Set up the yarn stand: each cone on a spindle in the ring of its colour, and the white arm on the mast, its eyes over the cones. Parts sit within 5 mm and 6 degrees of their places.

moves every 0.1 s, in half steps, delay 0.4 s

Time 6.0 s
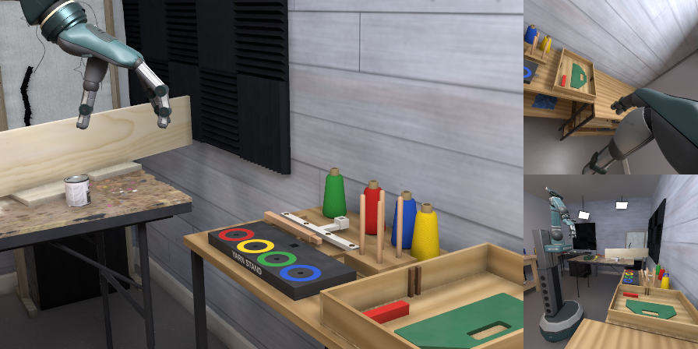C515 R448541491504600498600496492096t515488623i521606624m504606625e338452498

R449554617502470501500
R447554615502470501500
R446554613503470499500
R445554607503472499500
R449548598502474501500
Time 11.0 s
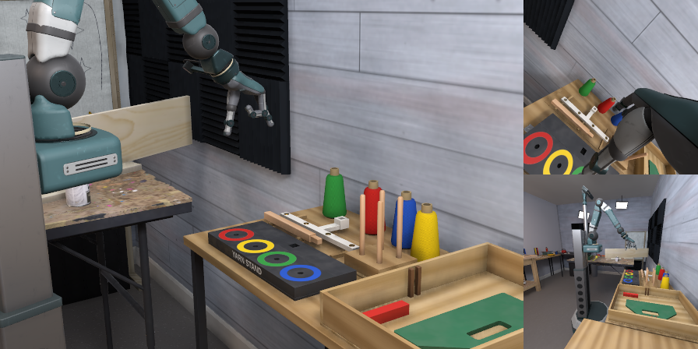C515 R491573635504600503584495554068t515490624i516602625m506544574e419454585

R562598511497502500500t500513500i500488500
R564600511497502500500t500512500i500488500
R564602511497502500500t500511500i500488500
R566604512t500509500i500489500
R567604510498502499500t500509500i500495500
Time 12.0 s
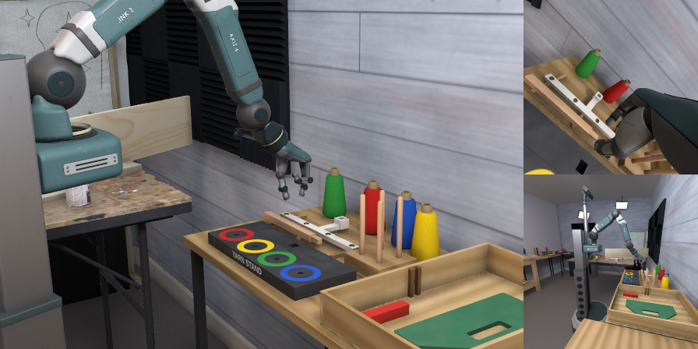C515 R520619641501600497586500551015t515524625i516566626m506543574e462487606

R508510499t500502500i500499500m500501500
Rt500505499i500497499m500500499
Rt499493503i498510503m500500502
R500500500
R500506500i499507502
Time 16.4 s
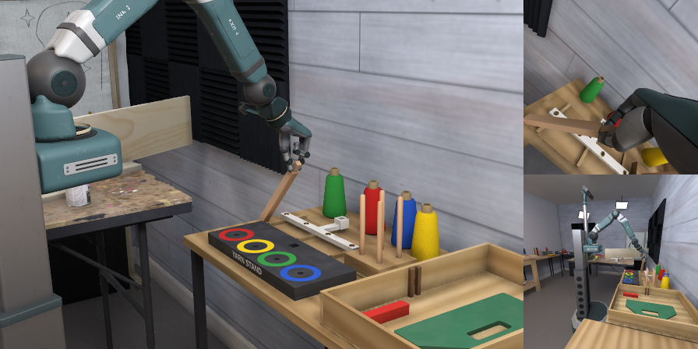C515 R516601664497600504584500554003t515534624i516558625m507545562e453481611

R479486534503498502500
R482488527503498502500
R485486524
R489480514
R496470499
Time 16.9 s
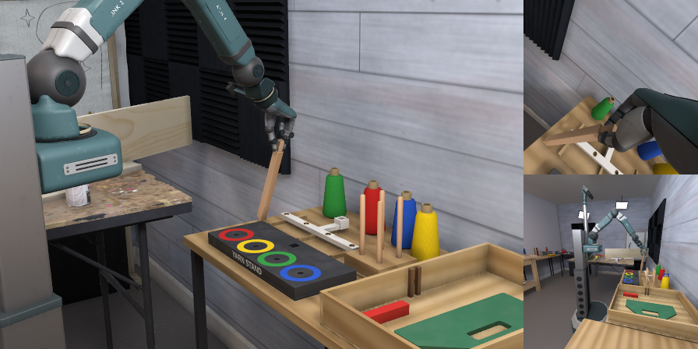C515 R507593679493599509582500557003t515534624i516558625m507545562e445476614

R506462479497498500500
R514454458493498500500
R522454437490500500500
R530460417487502500500
R536468402487504500500
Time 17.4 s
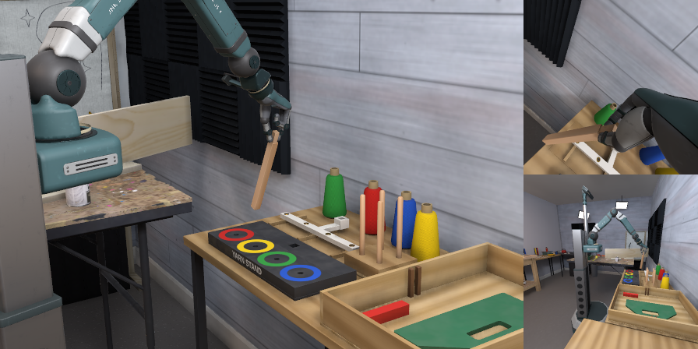C515 R505587681493599509582501557003t515534624i516558625m507545562e443474614

R540478393487506500500
R541488388486506502500
R541498388488506503500
R537510398488504503500
R533520410488502503500
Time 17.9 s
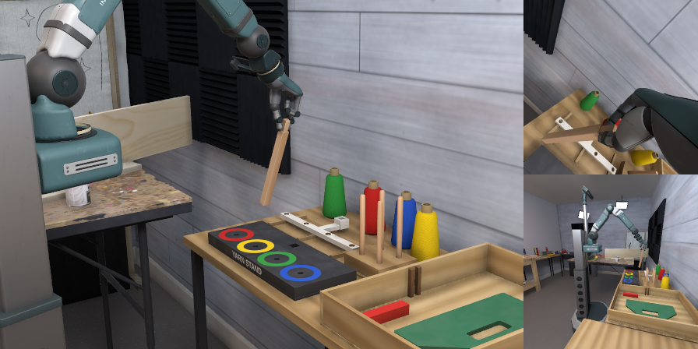C515 R513577661493600499583506555003t515534624i516558625m507545562e440467603

R527526430490500503500
R520528453492498504500
R512524471
R506516485497498500500
R500508493
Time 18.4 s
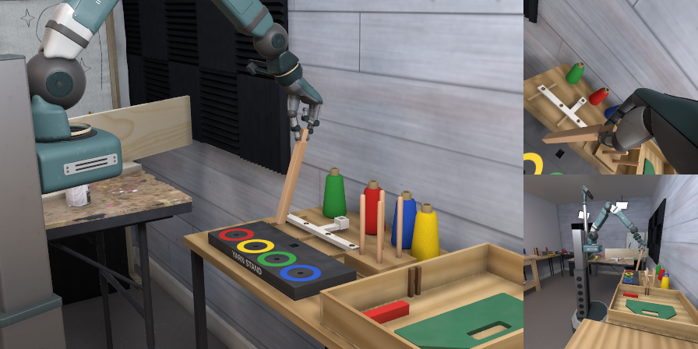C515 R522580633491599488585514551003t515534624i516558625m507545562e444466593

R500502497500500500500
R500500500
hold
hold
R502500497
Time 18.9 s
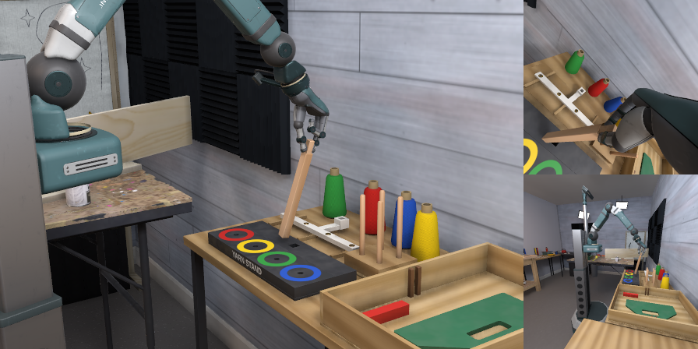C515 R524584629490598485584517551003t515534624i516558625m507545562e447467593

R503502492500502500500
R506506485500504500500
R510508480500504500500
R511510478500504500500
R512510481500506500500
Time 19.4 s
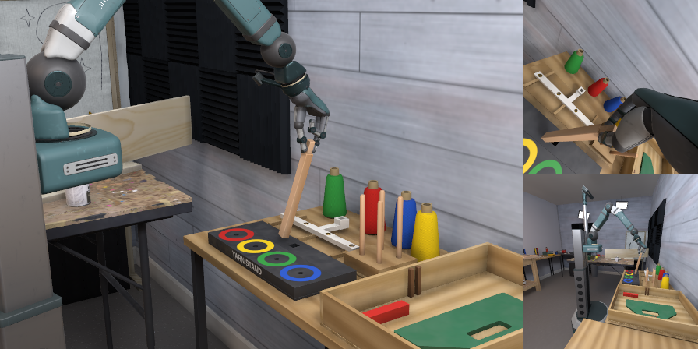C515 R524584628490598485584517551003t515534624i516558625m507545562e447467593

R511508486
R510506490
R511504496500502500500
R511502498
R511502498
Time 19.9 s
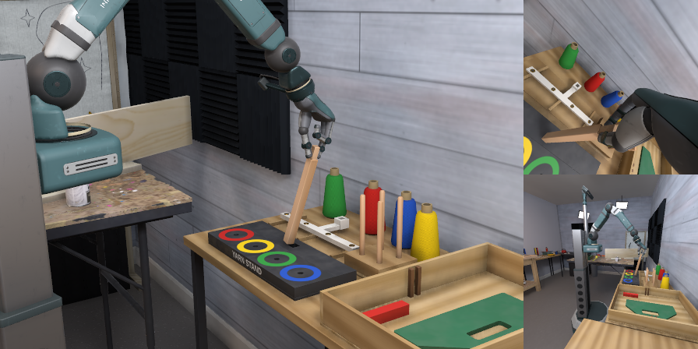C515 R527586623489598485587517547003t515534624i516558625m507545562e450469591

R512502497
R512502497500502500500
R511502496
R506502495
R505504494500502500500
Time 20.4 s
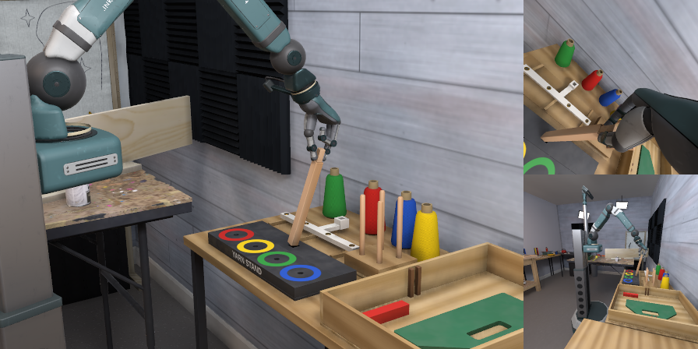C515 R530587622489598485587517546003t515534624i516558625m507545562e451470591

R504504495
R502504497
R501504498
hold
hold
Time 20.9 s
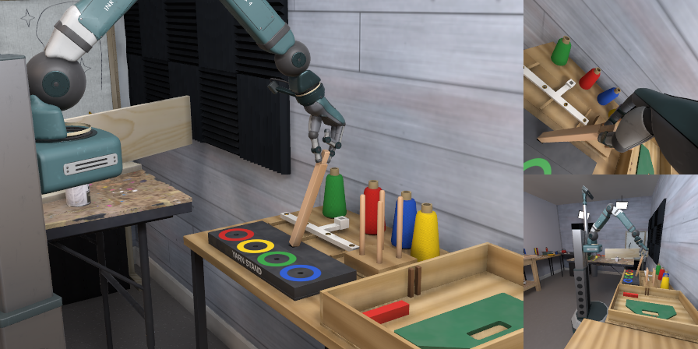C515 R532588621488598485588517545003t515534624i516558625m507545562e453472591

hold
R485494506502498497500
R469490514503498492500
R454488521506496489500
R449488524507496488500
R446492525508494489500
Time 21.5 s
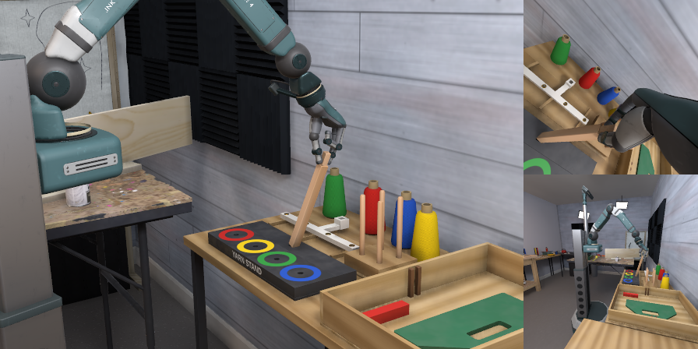C515 R532589621489598485588517545003t515534624i516558625m507545562e453471591

R446498525507494490500
R456508522506496492500
R468516516506498495500
R484522508t501511496i502491497
R495522504
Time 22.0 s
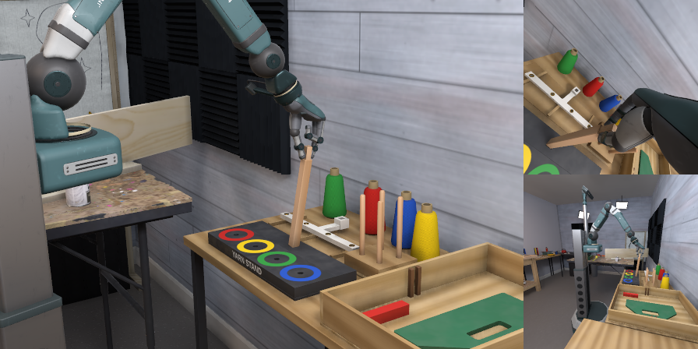C515 R520586627500600491587505549003t515534624i516558625m507545562e443465592

R498514503
hold
R499500502
R500500500
hold
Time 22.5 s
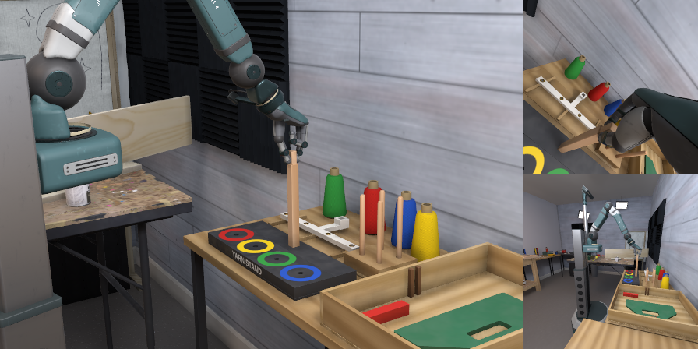C515 R514591629503600494586500550003t515534624i516558626m507545562e444466593

Rt501505499i500498500m500499503
Rt500488503i500517503m499498524
Rt499469503i502529503m498520553
Rt499461500i505536500m498553558
Rt500464496i505531496m499558540
R494514498499500502500i506519496m500549523
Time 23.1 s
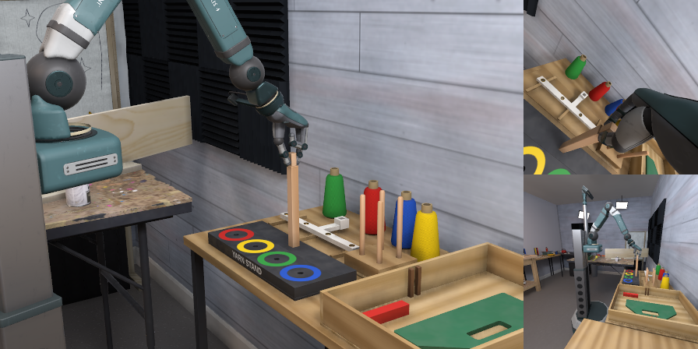C515 R514591629503600494586500550003t515534624i516560626m507544564e444466593

Rt501488497i504512497m502546513
Rm502545509
Rm502522500
Rm500505499
R496490499t500514501i500489501m500489500
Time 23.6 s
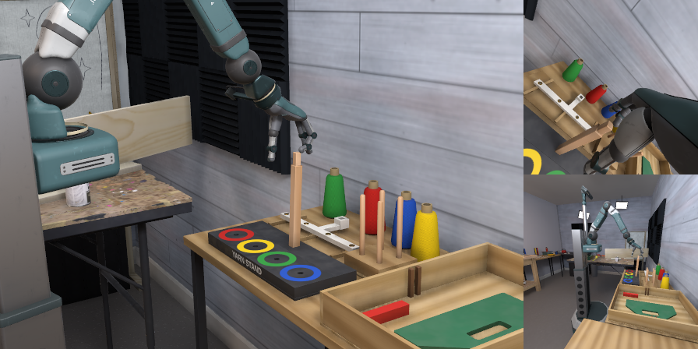C515 R514589629504600495586499550091t515490623i523602626m505589625e443465593

R502486501t500517501i500485501m500484500
R503476500t500516501i500486501
R501462498501502498500t500513500i500489500m500487501
R508456493504504495500t499514500i500488500m500487501
R526472485509510492500t499513500i500489500m500488500
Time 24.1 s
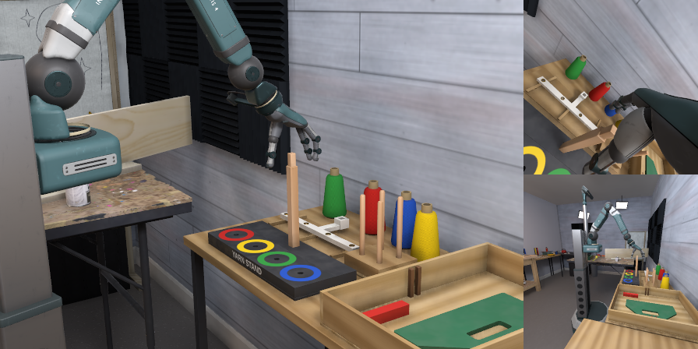C515 R514590629503600494586500550093t516494624i524600626m507604625e444466593

R549494474511516488500t500512500i500489500m500488500
R576520462511520488500t500510500i500488500m500488500
R590540453510522490500i500495500m500488500
R597554450509522492500t500501500i500494500m500495500
R596558449506520492500t500502500m500495500
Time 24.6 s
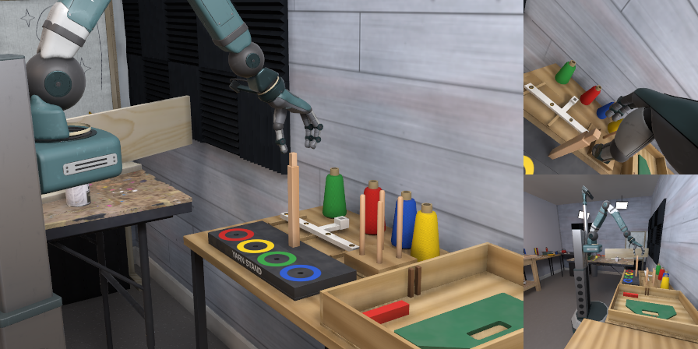C515 R520583627509600499590492544049t515517624i524579626m507582625e441463590

R589558452503516492500i500496499m500499499
R577552458503512492500t500499500i500499500m500498500
R558538469502510494500t500502500i500498500m500498500
R536524479t500501500i500501500m500499500
R516510489
